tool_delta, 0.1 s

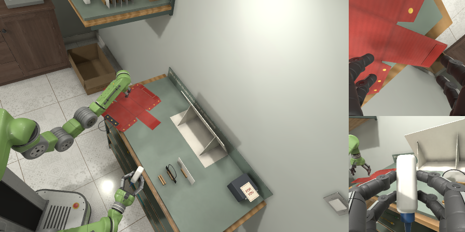R -21 1112 399, 39 3 92, 90 20 -39, 25, tips 19 -20 146, 18 20 146, -18 21 146, -18 -20 147. L -194 1220 1038, -19 90 39, -93 -29 23, 101, tips 18 59 147, 18 -59 147, -18 -59 147, -18 59 147. Base. Camera 2108, 12 81 57, 99 -15 0

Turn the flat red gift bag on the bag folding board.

R500500500500500500485t500512495i500482494m500484495r500515495 L506451475519515522501t500500500i500500500m500501500r500500500 B500500500
